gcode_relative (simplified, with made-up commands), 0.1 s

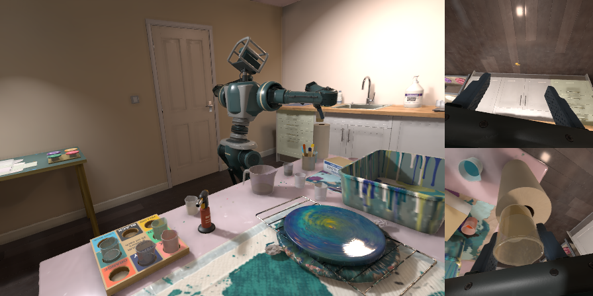R 407 -332 288, 22 -25 -94, 76 66 1, 55. L 409 247 388, 49 -13 -86, 26 97 0, 87. Base. Camera -1020 -1225 539, 54 80 -26, 82 -57 -7

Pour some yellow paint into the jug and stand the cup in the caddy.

T1 G91 G1 X0.0 Y0.0 Z0.0 A0.0 B0.0 C0.0 S48.6
M100 (base) -9.2 0.8 -2.3
